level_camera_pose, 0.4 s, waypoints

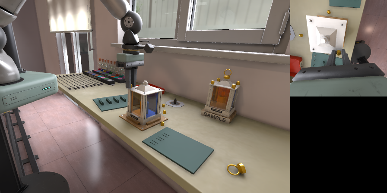R -50 163 605, 0 100 0, -58 0 -81, 19. Base. Camera 1052, 2 33 94, 100 -5 0
R487541401500600500442500419019 B500500500

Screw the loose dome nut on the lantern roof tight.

R487541401500600500527500404019
